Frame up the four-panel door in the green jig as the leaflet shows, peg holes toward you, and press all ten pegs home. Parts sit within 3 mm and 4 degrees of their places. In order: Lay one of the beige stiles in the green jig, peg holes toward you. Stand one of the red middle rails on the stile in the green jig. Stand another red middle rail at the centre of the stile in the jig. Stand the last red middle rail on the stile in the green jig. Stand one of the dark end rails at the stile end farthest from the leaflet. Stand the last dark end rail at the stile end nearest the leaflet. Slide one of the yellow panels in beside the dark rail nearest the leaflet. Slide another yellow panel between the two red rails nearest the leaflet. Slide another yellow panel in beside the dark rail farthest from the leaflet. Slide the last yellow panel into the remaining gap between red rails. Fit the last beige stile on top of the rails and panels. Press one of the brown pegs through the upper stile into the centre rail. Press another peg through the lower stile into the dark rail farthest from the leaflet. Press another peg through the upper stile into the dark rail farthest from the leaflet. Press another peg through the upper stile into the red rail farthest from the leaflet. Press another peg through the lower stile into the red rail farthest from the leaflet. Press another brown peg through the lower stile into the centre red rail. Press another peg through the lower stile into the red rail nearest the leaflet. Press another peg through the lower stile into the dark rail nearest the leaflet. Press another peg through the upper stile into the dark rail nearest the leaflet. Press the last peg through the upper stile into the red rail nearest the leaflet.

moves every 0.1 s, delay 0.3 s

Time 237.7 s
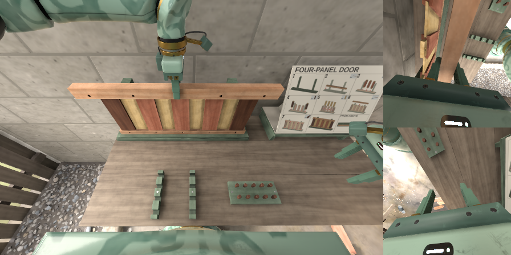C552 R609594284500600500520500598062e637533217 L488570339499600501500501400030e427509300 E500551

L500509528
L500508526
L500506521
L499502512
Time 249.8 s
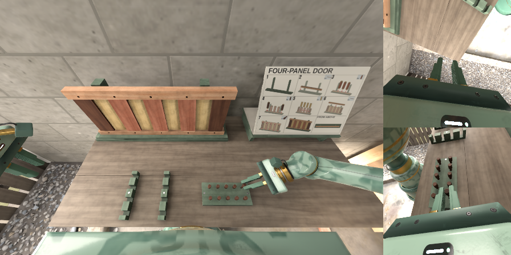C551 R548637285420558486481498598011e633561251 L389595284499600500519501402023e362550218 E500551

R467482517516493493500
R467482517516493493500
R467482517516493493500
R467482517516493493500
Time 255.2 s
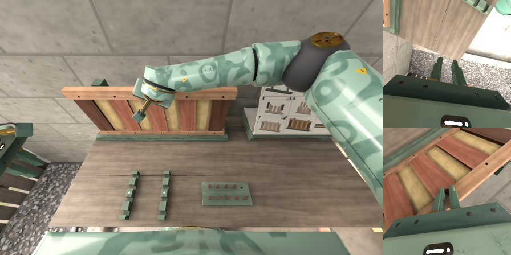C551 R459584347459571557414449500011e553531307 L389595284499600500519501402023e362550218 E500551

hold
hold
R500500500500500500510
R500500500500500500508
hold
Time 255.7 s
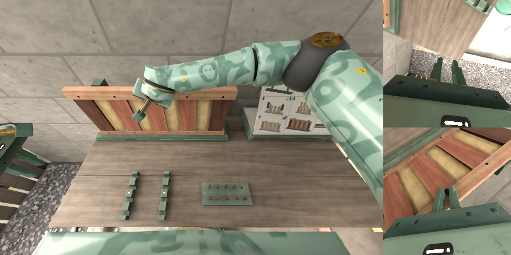C551 R459584347459571557414449500011e553531307 L389595284499600500519501402023e362550218 E500551

hold
hold
R500500496
R501500492
R501500489
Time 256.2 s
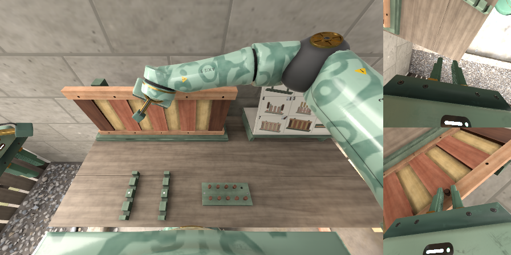C552 R459584347459571557414449500019e553531306 L389595284499600500519501402023e362550218 E500551

R500500487
R500500490
hold
hold
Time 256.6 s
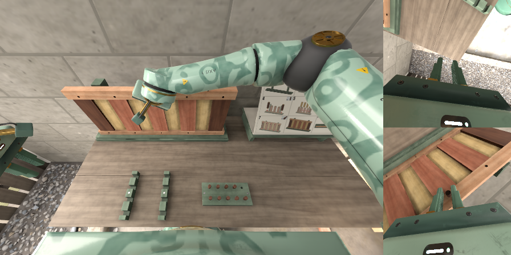C552 R459584344459571557414449500019e553530306 L389595284499600500519501402023e362550218 E500551

R500500500500500500481
hold
R500499499
hold
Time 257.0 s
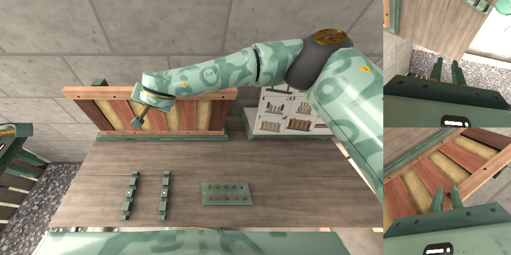C552 R459585341459571557414449500019e553530306 L389595284499600500519501402023e362550218 E500551

hold
R500500502
R500500506
R500500508
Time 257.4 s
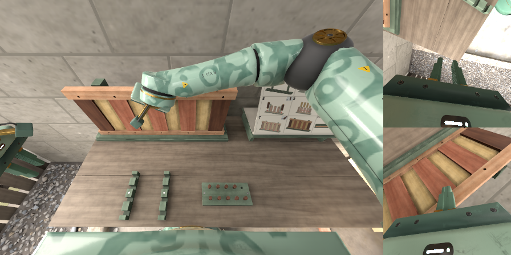C552 R459585341459571557414449500000e553530306 L389595284499600500519501402023e362550218 E500551

R500499509
R501499512
R502500515
R502500515
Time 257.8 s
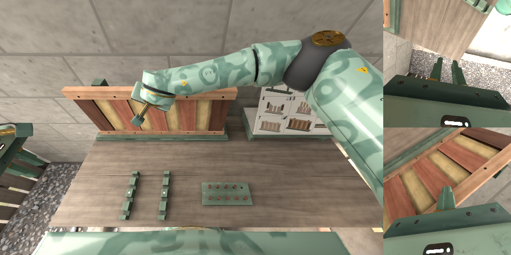C551 R458585344458571557414449500000e553530307 L389595284499600501519501402023e362551219 E500551

hold
hold
L511503501499502498500
R502500506 L524507502498505495500
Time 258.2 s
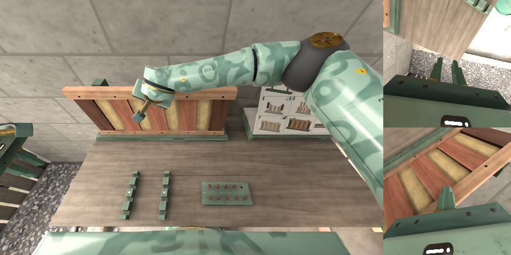C551 R458585346458571556414449500000e553531307 L389595284499600501519501402023e362551218 E500551

R502499496 L539511502497508492500
R505499485501502500510 L549514502496511490500
R516500474498505501507 L553514501496512489500
R530499471496509501510 L555514499497512488500
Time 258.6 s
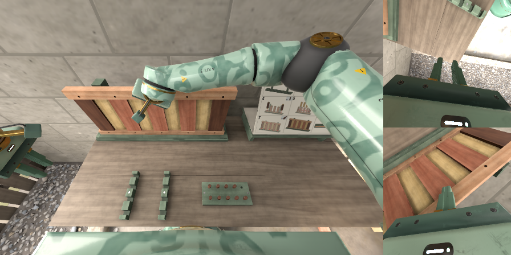C551 R459584346458571556414449500000e553531307 L396597285504600499515498401023e362550221 E500551

R545501478493512501500 L556514499497512487500
R554503487491515501505 L557515500496512487500
R558505491490517501500 L556515500496512487500e511488550
R558505491491516501503 L555514500496511487500
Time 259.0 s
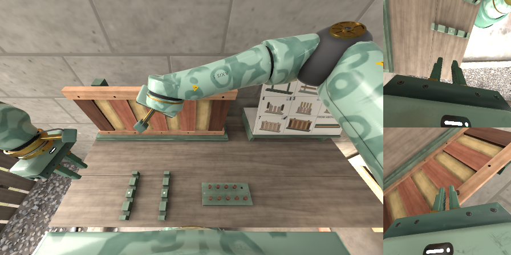C551 R467584335462573558415449509010e557528306 L418603285518598491497492400023e361543234 E500551

R558504490490516501500 L555514499496511487500
R558504490490517501500 L554513499497512487500
R558505489490517501500 L555514499496512487500
R557505487490516501500 L554513500496511487500
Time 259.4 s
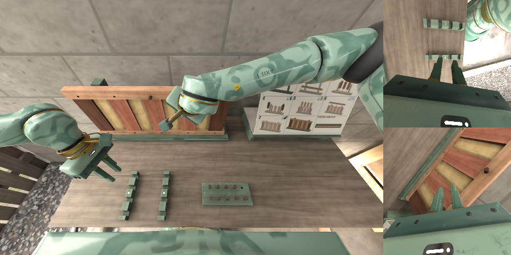C552 R491586331473579555421449535018e575525304 L442610285532593481478487403023e366536255 E500551

R557504486490516501500 L555513500496511487500
R556504484491517501503 L554513499497512487500
R557504482491517501500 L554514499497512487500
R556504481490516501500 L554514499497512488500
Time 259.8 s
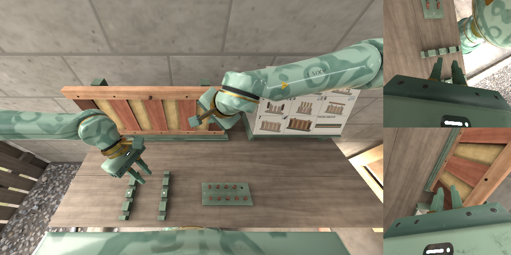C552 R515588327484586548433454559018e594525298 L464616285543585469459487410023e377540277 E500551

R555504480490516501500 L553513499496511488500e543528525
R554504479491516501500 L553513499496511488500
R554504477491516501500 L553514499497511487500
R553504475490515501500 L553515499497511488500
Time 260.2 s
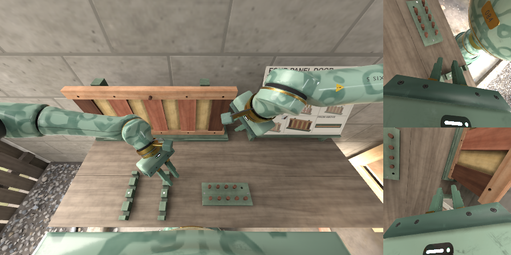C552 R539589320492592539451462578021e612527286 L487622284549575456442490419023e393551292 E500551

R552503474490515501503 L548518500497510489500
R551503473491515501500 L540522500497509490500
R551503473491515501500 L525525499498506494500
R551503472491515501500 L512523499500502497500
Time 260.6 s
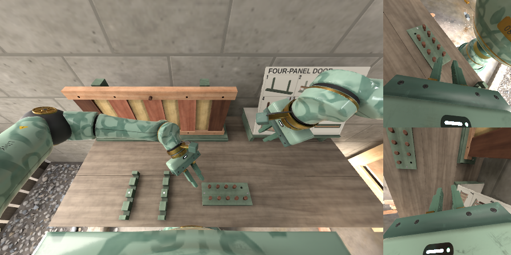C552 R562591310498596528471472591022e628531267 L509629284552564443428497431023e413564299 E500551

R550503472491515501500 L503515499
R550503472491515501500
R550503472491515500500
R548503473491515500500e498516459
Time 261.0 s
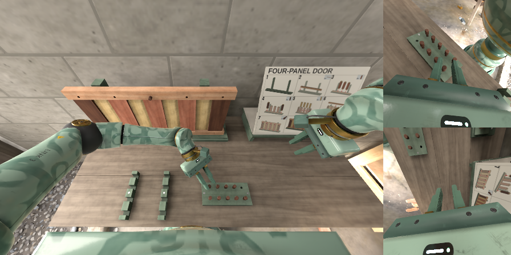C552 R583593299500599516492484598024e637537244 L518639284552559438423501436023e427575298 E500551

R540502478492512501500
R529502484494509501500
R516501491
hold
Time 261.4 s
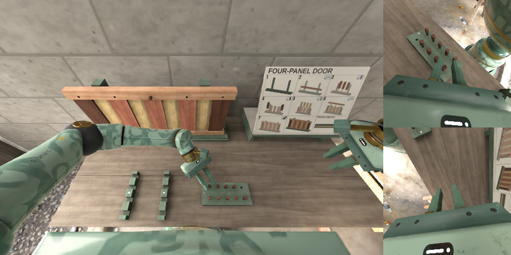C552 R604594288501600504513496599024e638544223 L518639284552559438423501436023e427576298 E500551

hold
hold
L500500500
hold
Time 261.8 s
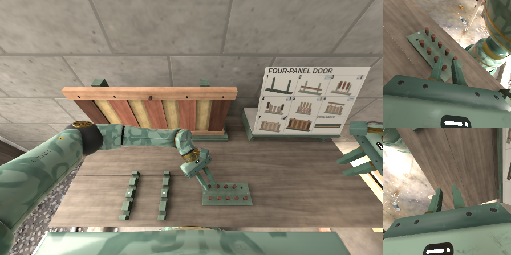C552 R609594285500600501519499598024e637546217 L518639284552559438423501436023e427576298 E500551

R499499500
hold
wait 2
L500505500
L501510501
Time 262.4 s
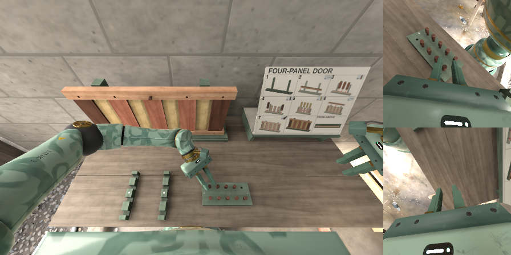C552 R609594285500600500519500598024e637546218 L518639284552559438423501436023e427576298 E500551

L501513500
L500512500
L500508500500500500500
hold
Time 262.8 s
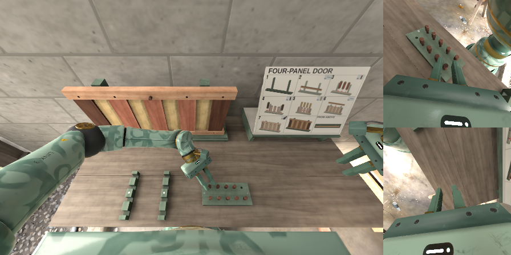C552 R609594285500600500519500598024e637546218 L518642285552559438423501436023e428577297 E500551

hold
L500499500500500500477
hold
hold
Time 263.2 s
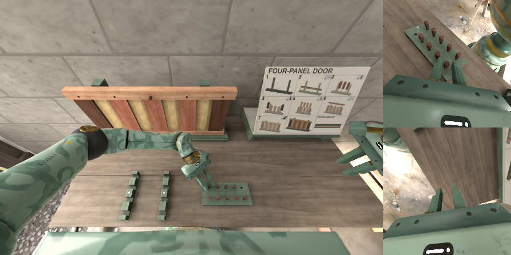C552 R609594285500600500519500598024e637546218 L518645285552559438423501436023e430579297 E500551

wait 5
L500500500
hold
hold
L500489500
L497479501501500500500
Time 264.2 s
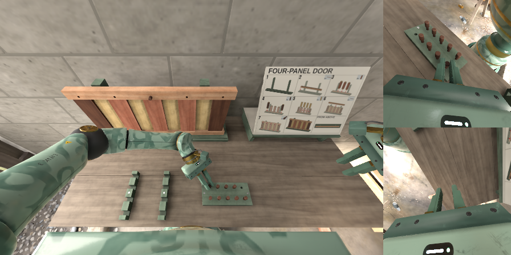C552 R609594285500600500519500598024e637546218 L518645285552559438423501436012e430579297 E500551

L484476505505502502500
L470480510510504504500
L458487514513506505500
L450493517516507506500e468464504
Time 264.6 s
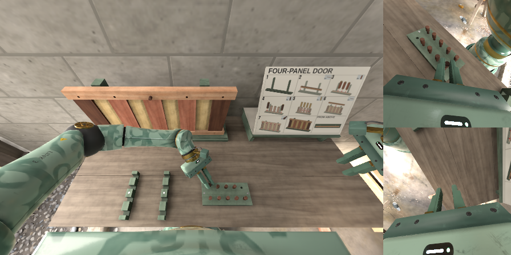C552 R609594285500600500519500598024e637546218 L517639285552560439423502436012e428577298 E500551

L447495518517507507500e468463501
L446495519517507507500e468465497
L446496519517507507500
L446496519517507507500
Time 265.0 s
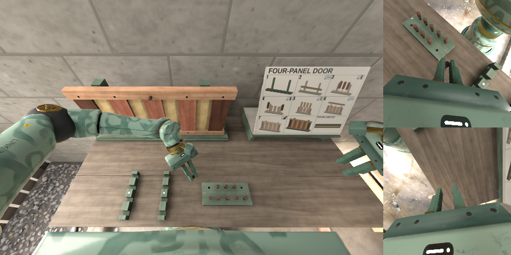C552 R609594285500600500519500598024e637546218 L499634292543575450418509444012e415564300 E500551

L447497519517507508500
L447498519517507508500
L447500519517506507500
L447502520517507507500
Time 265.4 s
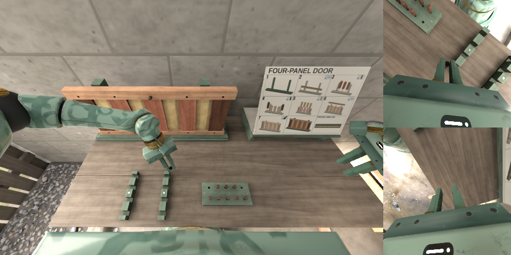C552 R609594285500600500519500598024e637546218 L476632300531589467412513455012e401550297 E500551

L448503519517507507500
L447504519518507507500e472497473
L447506520518506507500e470506468
L447507520517506508500e473508468
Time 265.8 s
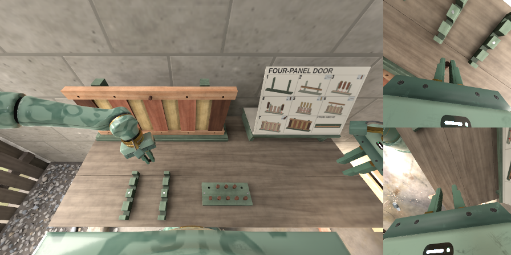C552 R609594285500600500519500598024e637546218 L454632308520597488407515467012e389541290 E500551

L447509520517506508500e475512466
L446510520518507508500e477511465
L446511519518506507500e481506468
L447511520518506507500e484506470
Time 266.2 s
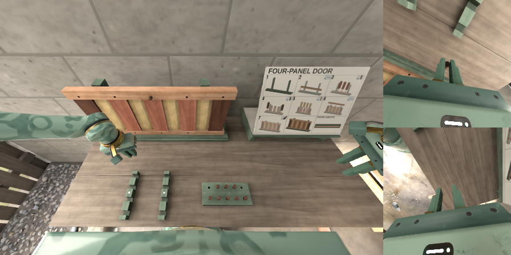C552 R609594285500600500519499598024e637546218 L432635317510599512403512480012e377542277 E500551

L448511519518507507500e487509471
L447511519518507507500e489510472
L450511522517506507500
L456510524515505506500
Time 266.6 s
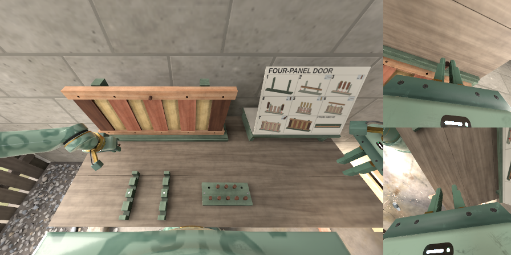C552 R609594285500600500519500598024e637546218 L410639325503593535401506492012e369545264 E500551

L471508526510503504500
L486505524
L496502515
L499500506501500501500
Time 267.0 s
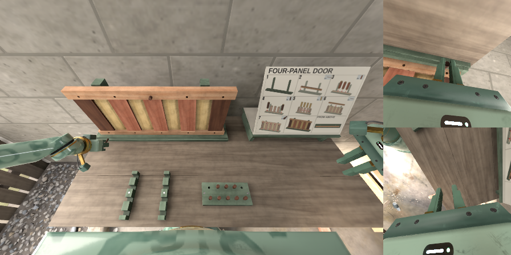C552 R609594285500600500519499598024e637546218 L391643334499583555400499501012e366549256 E500551

hold
hold
hold
L500500502501500500500
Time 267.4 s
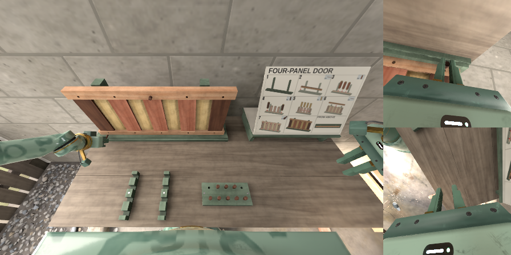C552 R609594285500600500519500598024e637546218 L389644340498582557400497501012e368551260 E500551

L500499505502500500500
L500499506
L500500505501500500500
L500500505
L499499506
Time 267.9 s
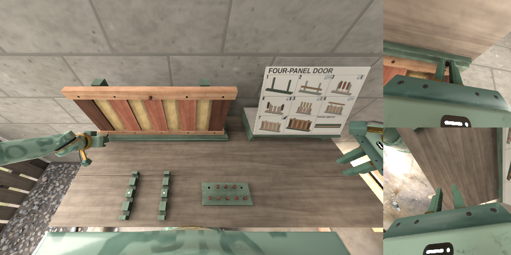C552 R609594285500600500519500598024e637546218 L389644341498581559400497501012e368551260 E500551

L499499506
L500499505
L500500505
L500500506
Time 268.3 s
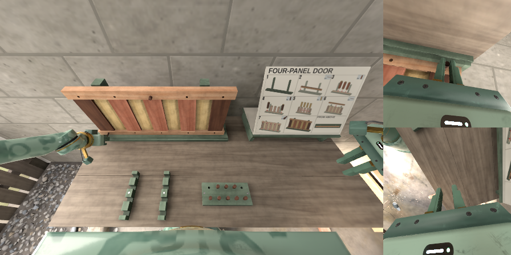C552 R609594285500600500519500598024e637546218 L389644344499580559400497501012e369552262 E500551

L500500506
L500500507
L500500507
hold
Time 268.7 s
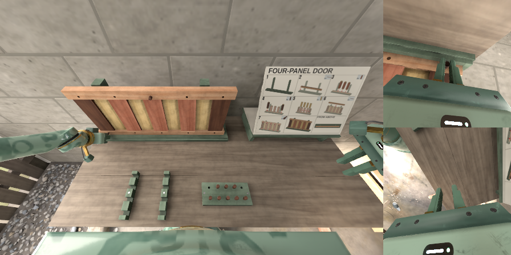C551 R609594285500600501519499598024e637546218 L389644346499581559400497501012e369552263 E500551

hold
hold
L500500506
L500500511
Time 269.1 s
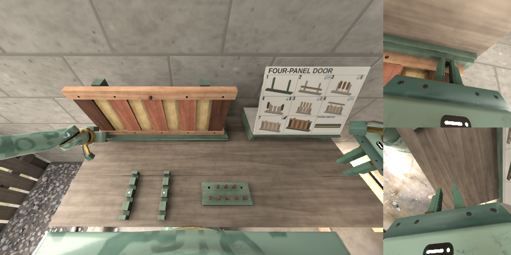C551 R609594285500600501519499598024e637546218 L389644347498581559400497501012e370552265 E500551

L500499514
L499499516
hold
hold
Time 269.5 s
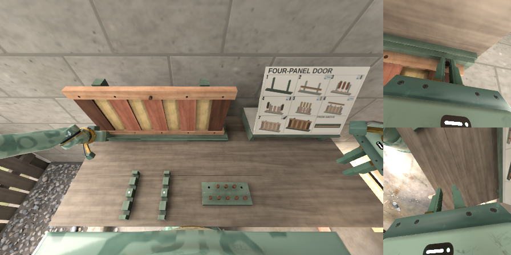C551 R609594285500600501519499598024e637546218 L389644349498581559400497501012e371552266 E500551

L499499504
L499499499
L500499498
hold
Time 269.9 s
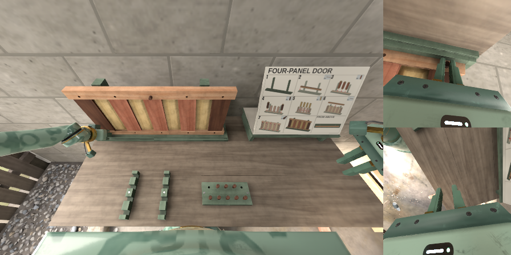C551 R609594285500600501519499598024e637546218 L389644350498581558400497501012e372552268 E500551

hold
hold
L500499499500500500510
L500499499500500500509
hold
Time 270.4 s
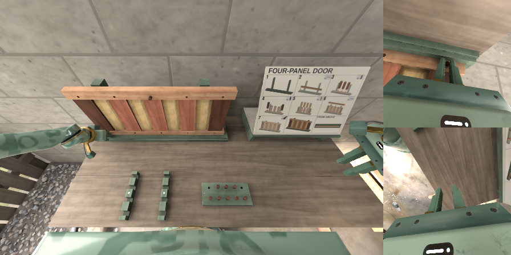C552 R609594285500600500519500598024e637546218 L389644349498581559400497501012e371552266 E500551

hold
L500499498
L500498489
L502497479
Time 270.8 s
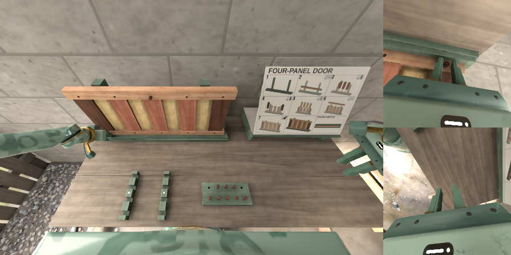C552 R609594285500600500519500598024e637546218 L389644349498581559400497501021e371552266 E500551

L513497472496499498500
L527497469491497496500
L540497472487495495500
L547498476485495495500
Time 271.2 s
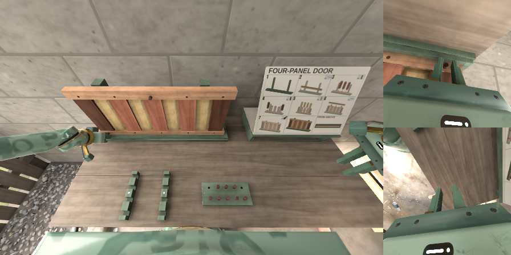C552 R609594285500600500519500598024e637546218 L390643345498581559400497501021e369552262 E500551

L551498479483494494500
L551498479483494494500
L552497479483494494500
L552497478483495493500
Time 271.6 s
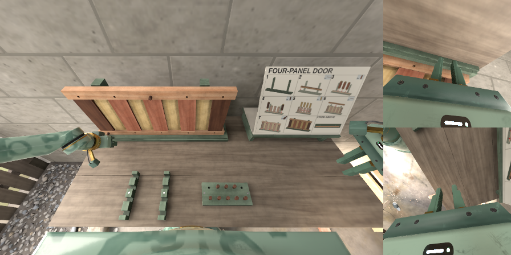C552 R609594285500600500519500598024e637546218 L405642333500589545400503495021e369550263 E500551

L552496478483495493500
L552496478483494494500e522500529
L552496479483494494500
L552495479483494494500
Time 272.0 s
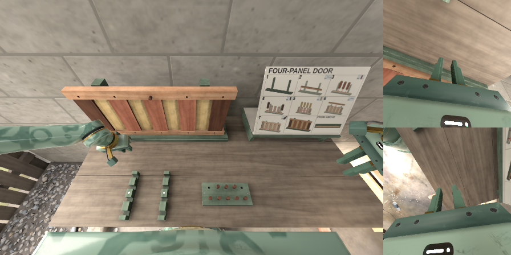C552 R609594285500600500519500598024e637546218 L426641324506597523402510484021e375550273 E500551

L552495478483494493500
L552495478483494493503
L552495478483494493500
L552494479484494494500
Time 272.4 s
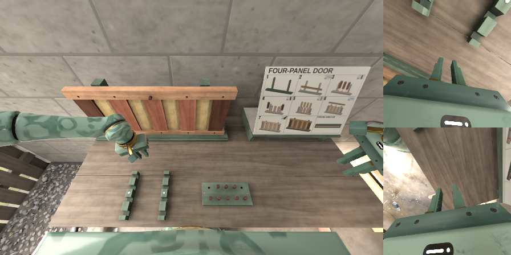C552 R609594285500600500519500598024e637546218 L448639315513599500405513472021e385551285 E500551

L552494479484494494500
L552494478483494493500
L552493479483494493500
L551493480484494493500
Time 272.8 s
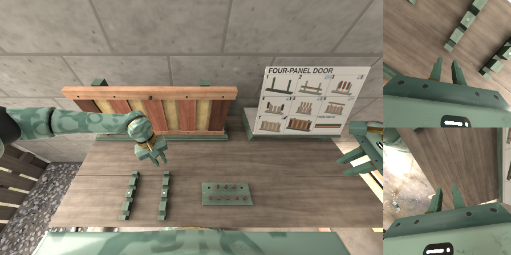C552 R609594285500600500519500598024e637546218 L470638306523595478409513461024e396556293 E500551

L551493479484494493500
L551493479484494493500
L551493480485494493500
L552494480484494493500
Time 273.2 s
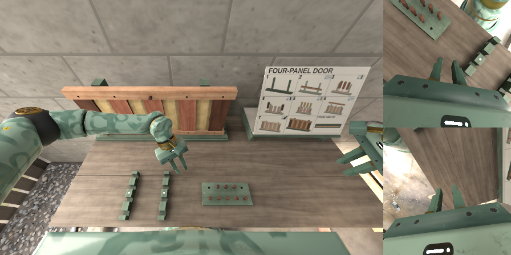C552 R609594285500600500519500598024e637546218 L495635296536583456415510449024e413567298 E500551

L548499482485494494500
L543506484487494495500
L528514490492496496500
L512519495
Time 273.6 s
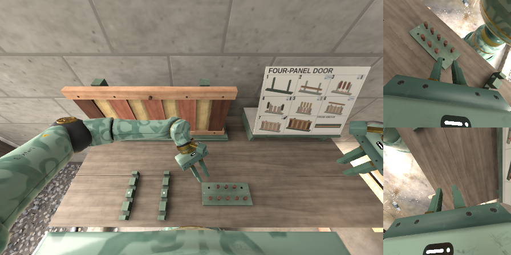C552 R609594285500600500519500598024e637546218 L514632289545569444419505441024e423574298 E500551

L502514499500499499500
hold
hold
hold
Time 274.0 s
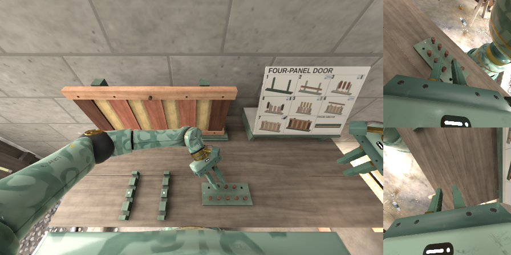C552 R609594285500600500519500598024e637546218 L527637284552559438423501437024e434583295 E500551

L500506501
L500512502
L500514501
L499513500
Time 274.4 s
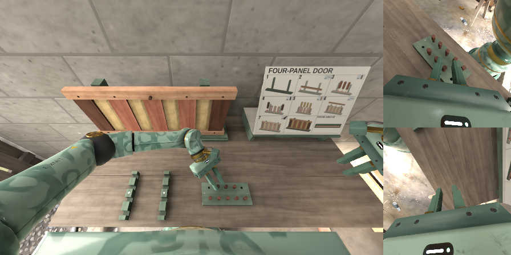C552 R609594285500600500519500598024e637546218 L527639284552559438423501436024e434583294 E500551

L499508499
hold
L500500500
L500500500500500500477
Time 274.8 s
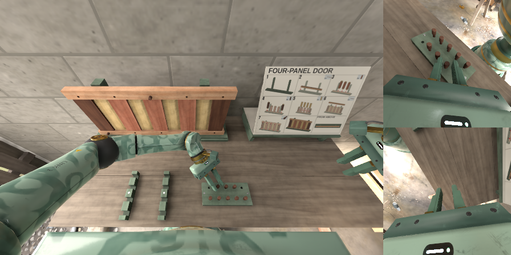C552 R609594285500600500519500598024e637546218 L526645284552559438423501436024e436586293 E500551

hold
hold
hold
hold
